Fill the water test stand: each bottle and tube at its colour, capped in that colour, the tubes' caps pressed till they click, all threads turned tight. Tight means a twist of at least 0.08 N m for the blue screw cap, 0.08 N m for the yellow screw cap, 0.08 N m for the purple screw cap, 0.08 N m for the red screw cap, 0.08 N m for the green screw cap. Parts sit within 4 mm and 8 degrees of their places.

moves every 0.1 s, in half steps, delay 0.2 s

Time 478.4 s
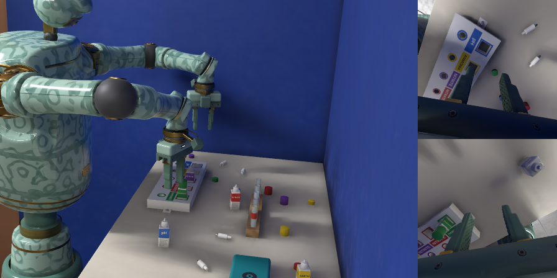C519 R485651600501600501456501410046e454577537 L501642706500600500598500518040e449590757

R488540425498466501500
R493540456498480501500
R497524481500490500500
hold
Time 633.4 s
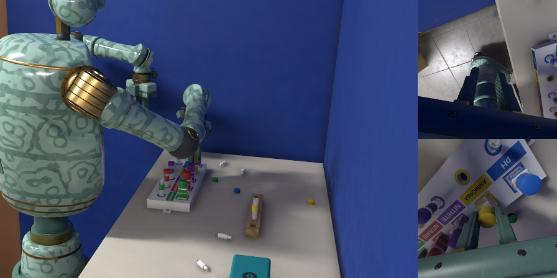C519 R496665691501600500568499574025e489625620 L445642734500600500578500437028e379584764

R501502497498616501500
R499502498498614501500e503494501
R499502498500616500500
R499502498500618500500
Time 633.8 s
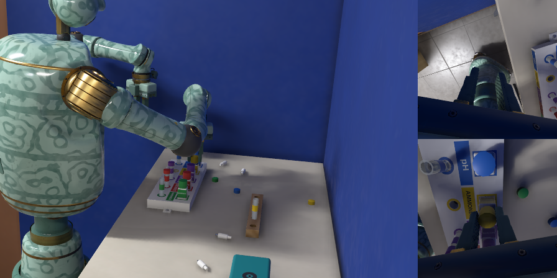C519 R497665691500600500600500494025e490624619 L445642734500600500578500437028e379584764

R501502497498616501500
R501502497498614501500e506492499
R499502498500616500500
R499502498500618500500
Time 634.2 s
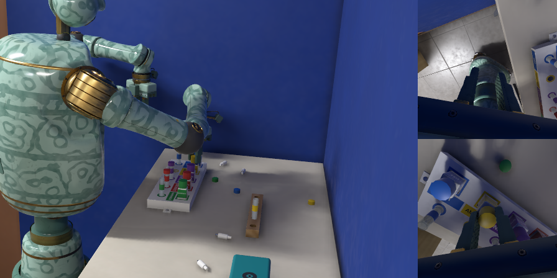C519 R497665691501600500558499419025e492622619 L445642734500600500578500437028e379584764

R499502498501610502500
R499502498501576502500e502498499
R499502498500544500500
R499502498500528500500
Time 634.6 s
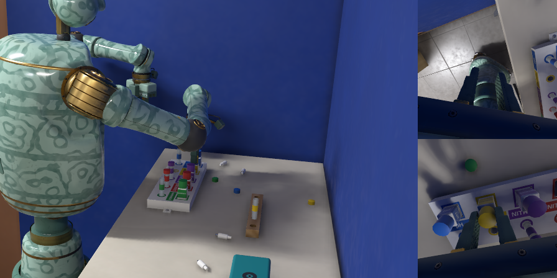C519 R497665690501600500479500402025e494619618 L445642734500600500578500437028e379584764

R499502498500524500500
R499502498498524501500
R499502498498524501500
R499502498500524500500
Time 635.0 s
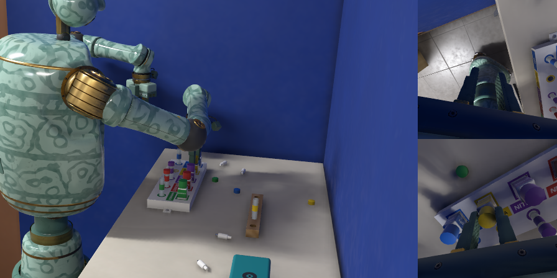C519 R497665690501600500457501410025e494619618 L445642734500600500578500437028e379584764

R496500500501524502500e508486498
R492500502501522502500e534428500
R491502500498526501500e547366507
R494504497499530503500e529346521
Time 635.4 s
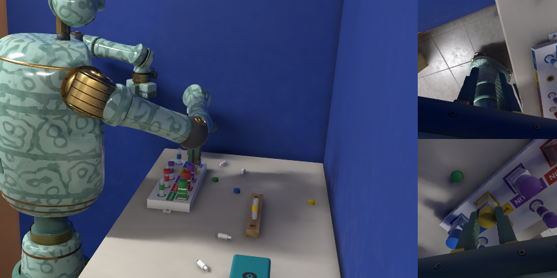C519 R496665691501600500441501419026e495617618 L445642734500600500578500437028e379584764

R497504495499532503500e502360530
R499504494498534501500e481386537
R499502494496534502500e468410542
R500502496496526502500e468438534
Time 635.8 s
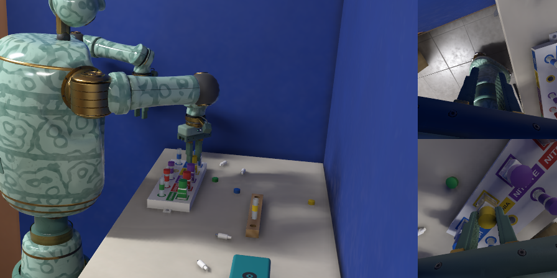C519 R496666691501600501423501436026e501587622 L445642734499600500578500437028e379584764

R498502496497512499500
hold
hold
hold
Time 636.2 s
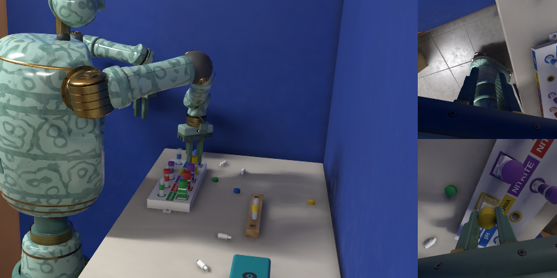C519 R497665691501600501414501449025e495573628 L445642734500600500578500437028e379584764

R499498498500500500500
hold
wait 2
R497500499500498500510
hold
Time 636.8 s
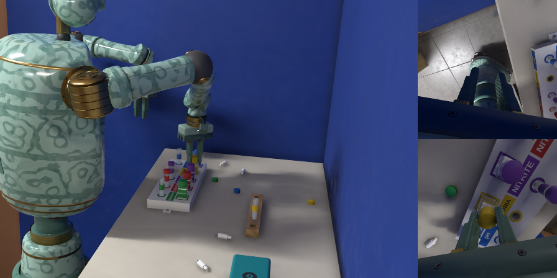C519 R497665691501600501414501450025e496573628 L445642734500600500578500437028e379584764

hold
hold
R499500498497490499500
R499498498497456499500
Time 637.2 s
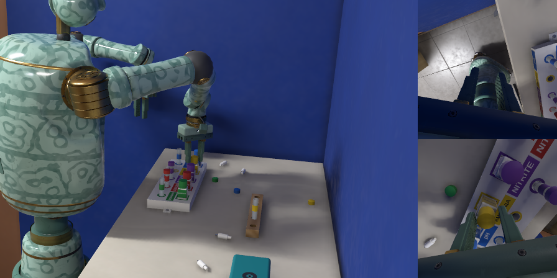C519 R497665691501600501414501449035e496573628 L445642734500600500578500437028e379584764

R496496497500422500500
R498498496501400502500
R499500498500388500500
R500500500500384500500e510526488
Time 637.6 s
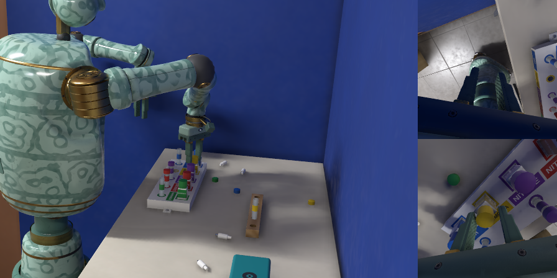C519 R496665690501600500442500418035e497576627 L445642734500600500578500437028e379584764

R500498500500386500500
R500498500500384500500
R500500500500384500500
R500500500501384502500
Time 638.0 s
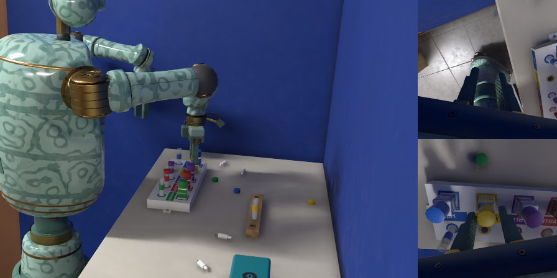C519 R496665690501600500527499404035e499582624 L445642734500600500578500437028e379584764

R500500500501384502500
R499500498502384499500e504520491
R499498498502384499500
R498498501500384500500
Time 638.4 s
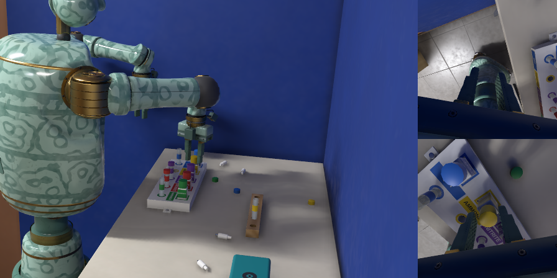C519 R497665690500600500592500461035e501589622 L445642734500600500578500437028e379584764

R500500500500384500500
R500500500500386500500
R499500498500384500500
R500498500502384499500
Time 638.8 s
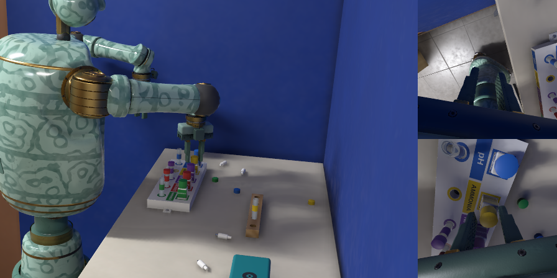C519 R496665690500600500588500547035e501594620 L445642734500600500578500437028e379584764

R500498500502384499500e500516496
R499500498500384500500
R500500500500382500500
R500500500502382499500
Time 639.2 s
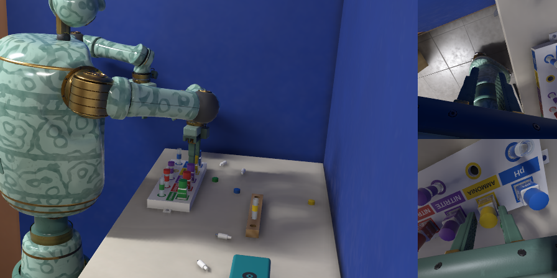C519 R496665690500600500519500598035e501599619 L445642734500600500578500437028e379584764

R499498498502386499500
R499498498500386500500
R500498500500382500500
R498500501500382500500
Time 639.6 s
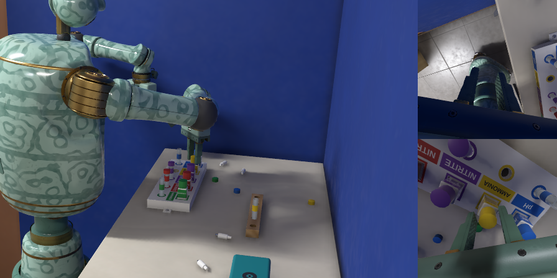C519 R496665690501600500436500577035e500603618 L445642734500600500578500437028e379584764

R500500500502384499500
R499500498502384499500
R499500498500398500500
R500500500500432500500
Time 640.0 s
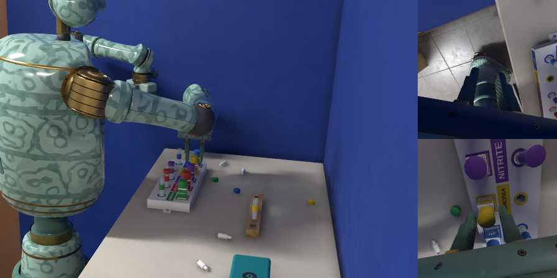C519 R496665690501600500400501497035e499608618 L445642734500600500578500437028e379584764

R500500500500464500500
R500498500500476500500
R499498498500478500500
R499498498500478500500
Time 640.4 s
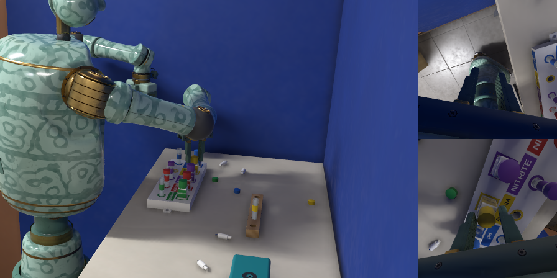C519 R496665690501600500412500452035e498610618 L445642734500600500578500437028e379584764

R496496505500476500500e479538504
R497496504502478499500e443594512
R503502496500488500500e444586509
R505506493
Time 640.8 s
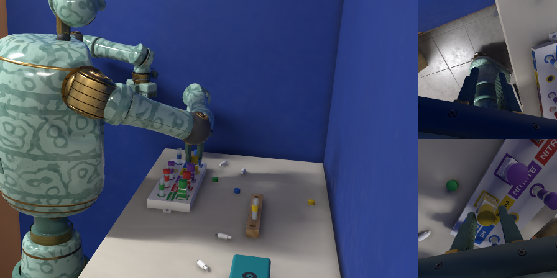C519 R496664691500600500422500437035e496614618 L445642734500600500578500437028e379584764

hold
hold
hold
hold
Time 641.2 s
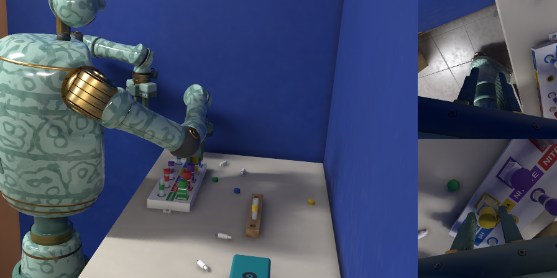C519 R497665690500600500425500434035e489625619 L445642734500600500578500437028e379584764

R498498501
R496498502
hold
hold
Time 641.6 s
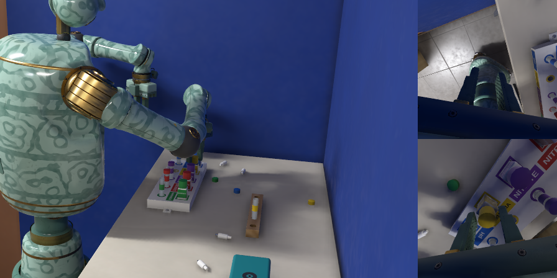C519 R496665690500600500424500434035e489625620 L445642734500600500578500437028e379584764

hold
R499500498500500500465
hold
hold
hold
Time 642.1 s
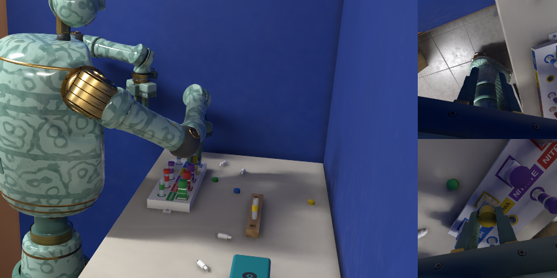C519 R496665691500600500424500434025e489625620 L445642734500600500578500437028e379584764

R500500500500508500500
R500500500500526500500
R502500499500552500500
R502502499500584500500
R499502498499606498500e504498498
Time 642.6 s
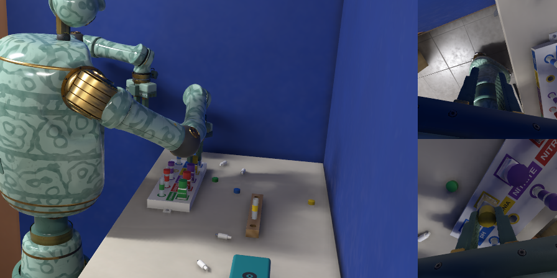C519 R496665691500600500419500442025e489624620 L445642734500600500578500437028e379584764

R499502498499614498500
R499504498500616500500
R499504498500616500500
R499504498500616500500
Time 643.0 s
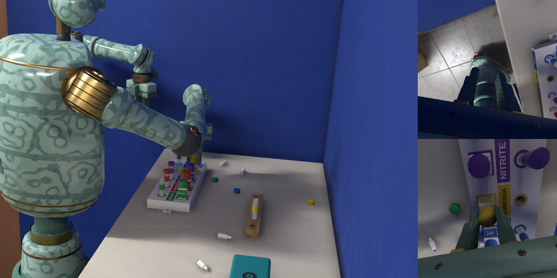C519 R496665691501600500401501513025e491623619 L445642734500600500578500437028e379584764

R499504498498614501500
R499504498498604501500e502496499
R499504498500574500500
R499504498500548500500
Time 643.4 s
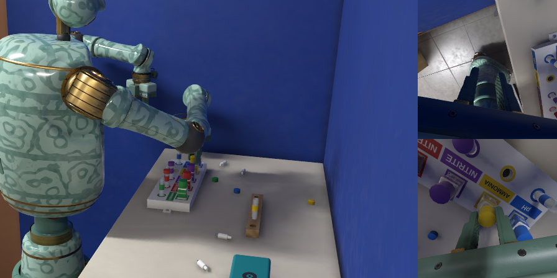C519 R496665691501600500447500585025e493621619 L445642734500600500578500437028e379584764

R499504498498540501500
R499504498498538501500
R496504497500538500500
R496504497500550500500
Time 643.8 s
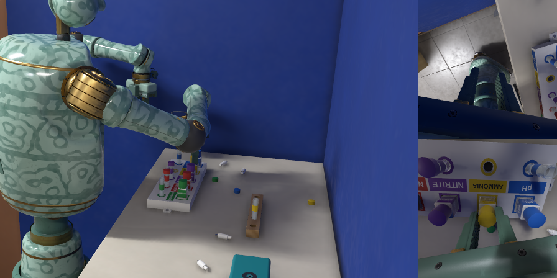C519 R496665691501600500490500600025e493620619 L445642734500600500578500437028e379584764

R497504499498580501500
R497504499498606501500
R497504499498614501500
R497504499501618502500e504494498
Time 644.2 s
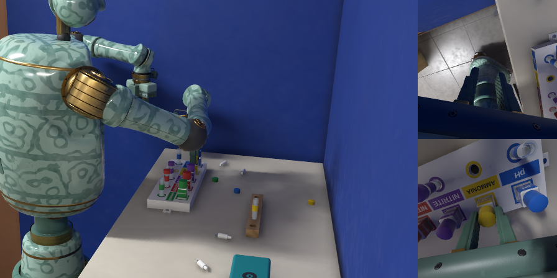C519 R497666691501600500534499594025e494619618 L445642734500600500578500437028e379584764

R497504499501618502500
R497504499499616503500
R497504499499616503500
R497504499500604500500
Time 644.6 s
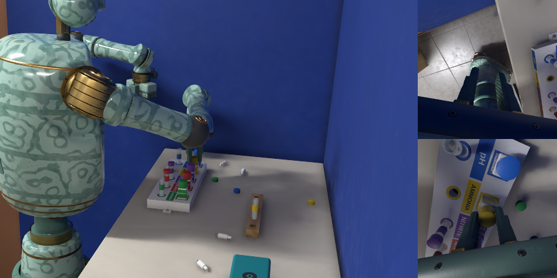C519 R497666691501600500595499532025e495616618 L445642734500600500578500437028e379584764

R497504499500572500500
R497502499501548502500
R497502499501540502500
R497502499499538503500
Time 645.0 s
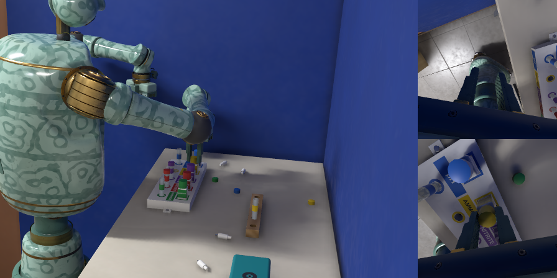C519 R496666690501600500592499460025e497613618 L445642734500600500578500437028e379584764

R497502499498538501500e496504502
R497504499500550500500
R497504499501580502500
R497504499501604502500
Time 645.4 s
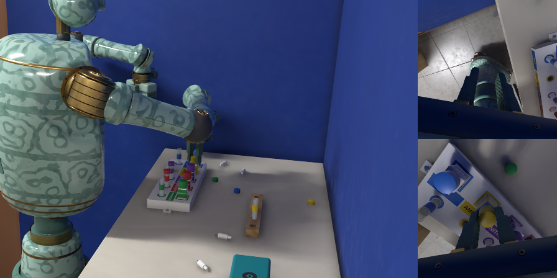C519 R496666690501600500575499434025e497613618 L445642734500600500578500437028e379584764

R497504499501614502500
R499504498501602502500
R499504498501576502500
R499504498500556500500
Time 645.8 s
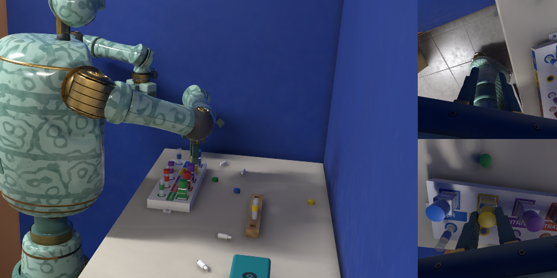C519 R496666691501600500511500401025e498610618 L445642734500600500578500437028e379584764

R499504498498548501500
R499504498499548503500
R499504498500548500500
R497504499500542500500
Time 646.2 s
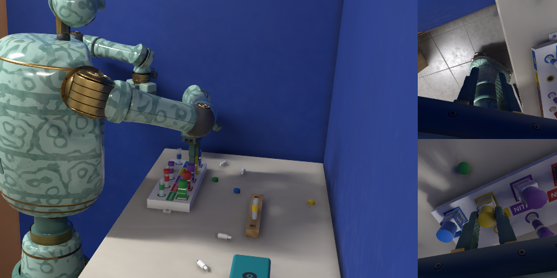C519 R496666691501600500463500407025e499608618 L445642734500600500578500437028e379584764

R500500500500498500500
hold
hold
hold
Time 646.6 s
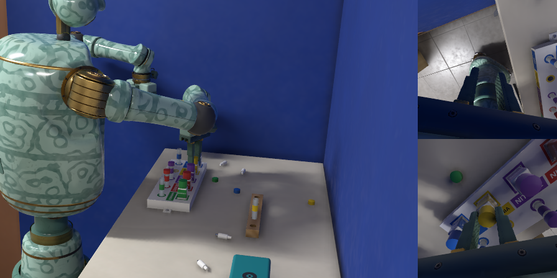C519 R496666691501600500444500417025e499607619 L445642734500600500578500437028e379584764

hold
R499500498500500500515
hold
R500498500
R500476500
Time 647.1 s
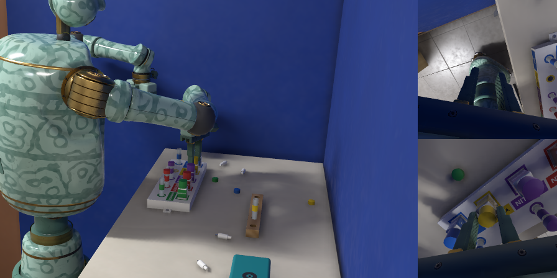C519 R496666691501600500447500415040e499607619 L445642734500600500578500437028e379584764

R500448500
R520456499500492500500
R547488500500484500500
R569532503501472502500
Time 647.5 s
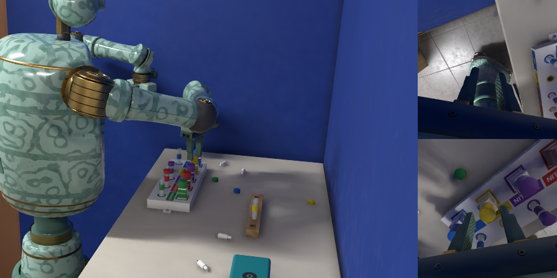C519 R497661691501600500447500415040e500604618 L445642734500600500578500437028e379584764

R579570504501460502500
R562580502500462500500
R533570499502472499500
R512544498501482497500
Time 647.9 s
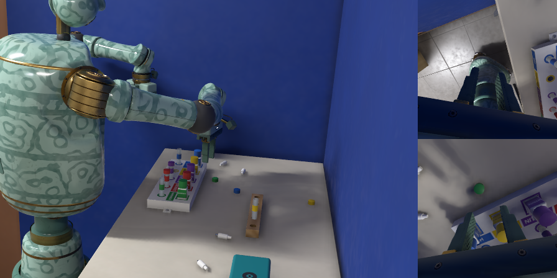C519 R511666691500600500465500406040e498607620 L445642734500600500578500437028e379584764

R502518499
hold
R500500500
hold
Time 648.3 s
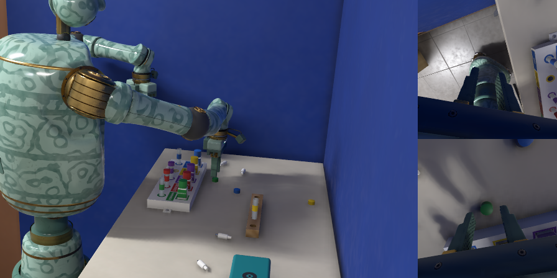C519 R515676691500600500479500402040e495612622 L445642734500600500578500437028e379584764

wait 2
R500506500
R500512500
R500518500501502502500
R500520500
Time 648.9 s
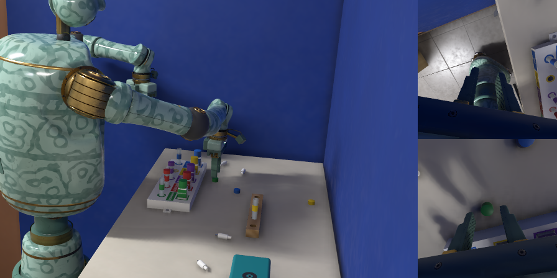C519 R515677691500600500479500402040e495612622 L445642734500600500578500437028e379584764

R500518500
R500510500
R497504499
hold
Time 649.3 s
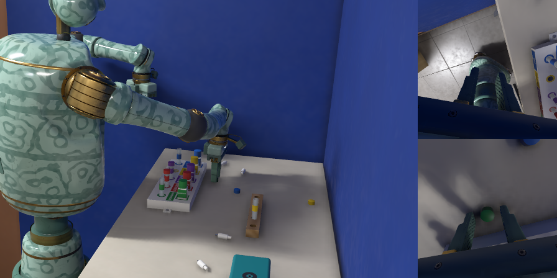C519 R516681691500600500478500402040e493614623 L445642734500600500578500437028e379584764

hold
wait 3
R502500499
hold
hold
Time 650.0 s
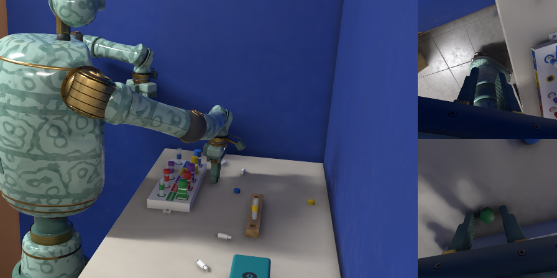C519 R515682691500600500478500402040e493614623 L445642734500600500578500437028e379584764

hold
R499498498500500500460
hold
hold
hold
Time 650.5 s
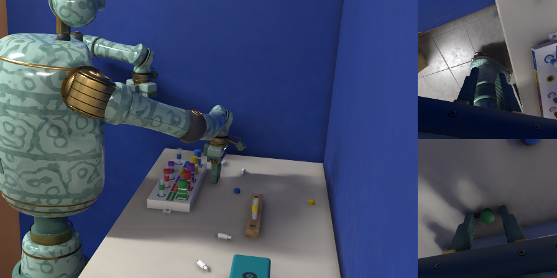C519 R516682691500600500478500402039e493614623 L445642734500600500578500437028e379584764

R499486498
R498464496
R492438488499490498500
R483418475500472496500
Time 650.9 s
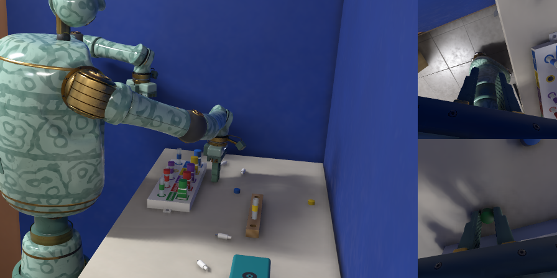C519 R516681691500600500478500402021e494614623 L445642734500600500578500437028e379584764

R470412459502446495500
R459422442500418491500
R450436429501398488500
R442454422503390489500
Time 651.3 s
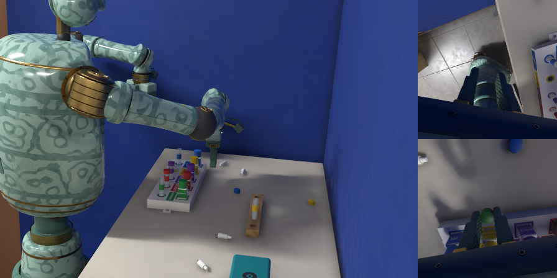C519 R512665686503600501501501400021e501609613 L445642734500600500578500437028e379584764

R438470419506388490500
R434482417509388491500e505528405
R429492415511386494500e493540400
R430500417512388496500e485542402
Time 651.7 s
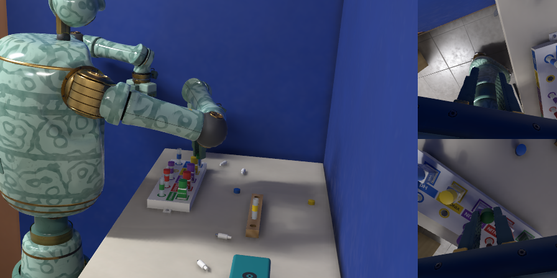C519 R499654670509599510573500432021e507608594 L445642734500600500578500437028e379584764

R429510420513388500500e476540402
R429518420513390503500e469536406
R443522433510408502500e469528426
R459524451506434503500e474522450
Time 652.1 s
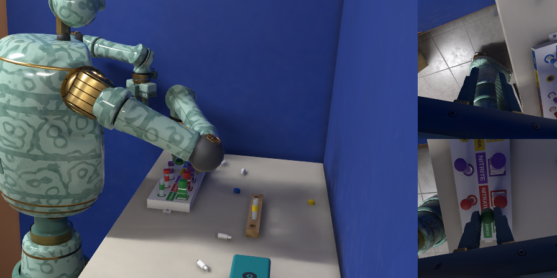C519 R484654652497597523599500511021e504617571 L445642734500600500578500437028e379584764

R475520473504460503500
R490510489501484502500
hold
R500500500500500500500
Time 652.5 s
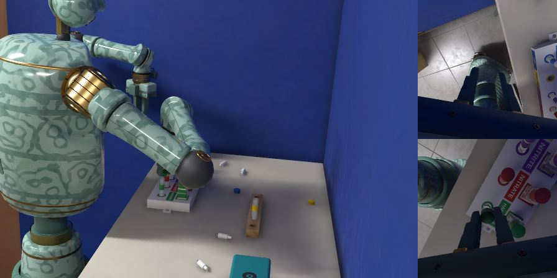C519 R474659641483596523580500560021e499622559 L445642734500600500578500437028e379584764

hold
hold
R497502499
R497506499
R497508499
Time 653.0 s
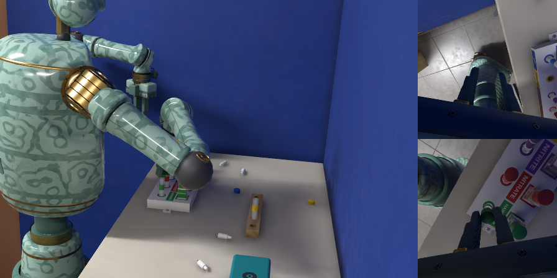C519 R474659641482596523579500561021e498622559 L445642734500600500578500437028e379584764

R500508500
R498506501
R496504502
R496502502
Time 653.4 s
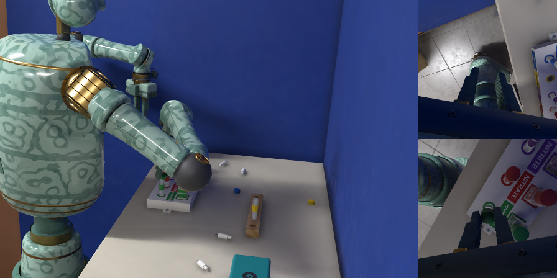C519 R474661641482596523579500561021e498623558 L445642734500600500578500437028e379584764

R498504501
R500506500496500497500
R500506500483500489500
R498504501474500480500
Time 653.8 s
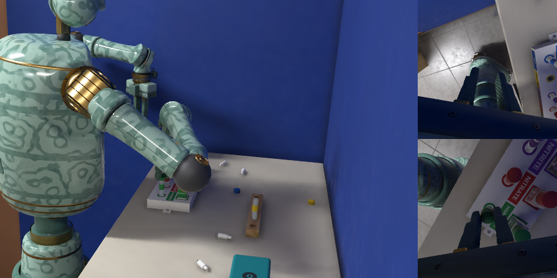C519 R473662641483596523579500561021e497624559 L445642734500600500578500437028e379584764

R498504501469500475500
R500504500473500478500
R502506499485500488500
R501506497
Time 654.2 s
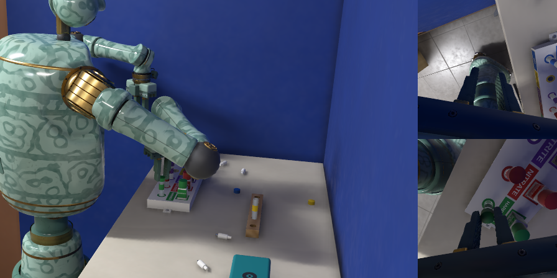C519 R473663641497600504579500561021e503620572 L445642734499600500578500437028e379584764

R499500498
hold
hold
hold
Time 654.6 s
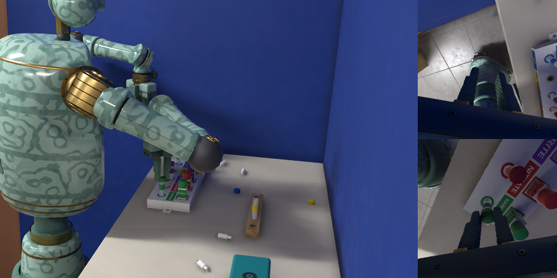C519 R474663641501600499580500561021e505618577 L445642734500600500578500437028e379584764

hold
hold
R499500498501500502510
R499500498500500500507
hold
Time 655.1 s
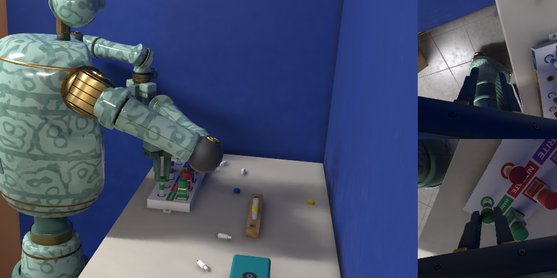C519 R473663641501600499579500561021e504618577 L445642734500600500578500437028e379584764

hold
R498498501
R498490501501500502500
R499484498
